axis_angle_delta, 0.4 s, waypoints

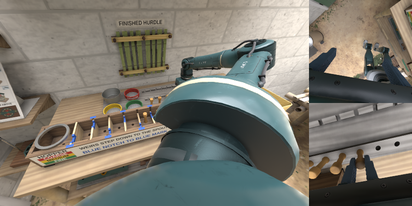R 216 -679 87, -1 0 -100, -67 -74 1, 20. L 347 316 466, 0 0 -100, 0 -100 0, 110. Base. Head -59 42. Camera 72 -72 542, 38 -64 -67, -86 -51 0

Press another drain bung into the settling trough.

right position: 0.4 0.9 8.5; rotation: -0.37 -0.59 -0.72 0.1; gripper: 0.0
left position: 0.0 0.0 0.0
base: 0.0 0.0 0.0
